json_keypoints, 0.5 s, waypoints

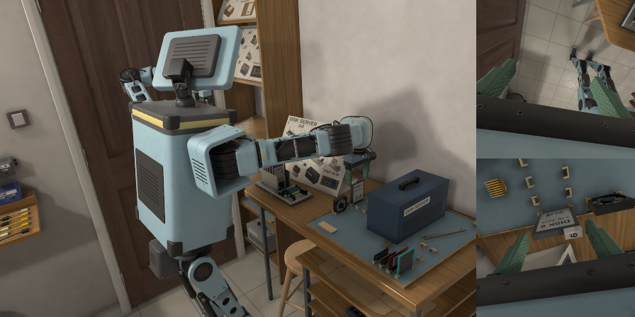R 585 -278 116, -1 0 -100, -100 7 1, 83. L 312 410 348, 0 0 -100, 0 -100 0, 110. Base. Camera -476 -1078 791, 50 78 -39, 81 -57 -12
{"right": {"points": [585.2, -277.4, 235.7, 635.8, -281.5, 115.5, 533.5, -274.0, 116.0]}, "left": {"points": [311.9, 410.1, 468.3, 311.9, 345.2, 348.3, 311.9, 475.2, 348.3]}, "base": [0.0, 0.0, 0.000]}

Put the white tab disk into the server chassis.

{"right": {"points": [585.0, -277.6, 212.2, 635.7, -281.6, 92.1, 533.4, -274.1, 92.4]}, "left": {"points": [311.8, 410.2, 468.2, 311.9, 345.2, 348.2, 311.8, 475.2, 348.2]}, "base": [-0.1, 0.1, 0.000]}
